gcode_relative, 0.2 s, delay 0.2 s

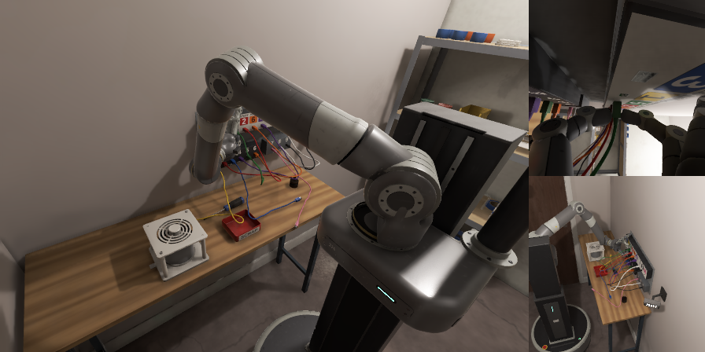R 9 -688 1128, -80 -59 10, 13 -1 99, 12, tips 0 -20 156, 30 126 156, 0 16 159, -30 126 156. Base. Camera 516 160 1562, -52 -66 -55, -81 58 7

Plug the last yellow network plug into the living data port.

G91 G1 X12.3 Y21.4 Z2.6 A0.0 B0.0 C0.0 S17.0
M100 (thumb) 0.0 0.1 1.0
M100 (index) 0.0 -1.3 1.3
M100 (middle) 0.0 1.3 1.0
